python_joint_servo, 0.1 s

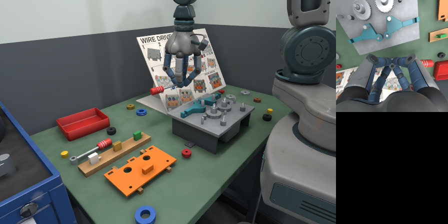R joints 52 -69 5 117 2 56 -6, 482 -42 141, 4 -1 -100, 93 35 3, 11, tips 0 -14 156, 15 0 157, 0 16 157, -15 0 156. Torso joints 573. Base. Camera 133 524 364, 52 -72 -45, -82 -58 -1
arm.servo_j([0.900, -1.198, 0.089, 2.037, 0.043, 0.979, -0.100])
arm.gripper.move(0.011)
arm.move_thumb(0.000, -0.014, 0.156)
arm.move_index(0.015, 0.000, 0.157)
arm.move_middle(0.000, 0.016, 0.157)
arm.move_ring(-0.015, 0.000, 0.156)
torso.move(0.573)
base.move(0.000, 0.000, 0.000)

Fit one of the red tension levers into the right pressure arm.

arm.servo_j([0.963, -1.230, -0.072, 2.207, 0.036, 0.973, 0.269])
arm.gripper.move(0.000)
arm.move_thumb(0.000, 0.004, 0.146)
arm.move_index(-0.014, 0.000, 0.138)
arm.move_middle(0.000, -0.013, 0.138)
arm.move_ring(0.011, 0.000, 0.139)
